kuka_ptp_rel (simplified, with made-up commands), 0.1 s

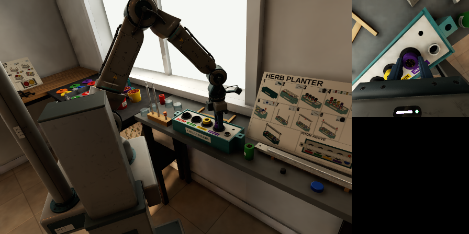R joints 61 34 -25 113 23 37 -3, 135 -458 96, 0 -1 -100, -99 14 0, 35. Torso joints 569. Base. Camera -617 -125 624, 85 -17 -50, -27 -95 -14

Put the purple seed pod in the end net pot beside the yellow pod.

PTP_REL {A1 0.02, A2 0.17, A3 0.05, A4 -0.10, A5 0.05, A6 -0.04, A7 0.01}
GRIP(26.0)
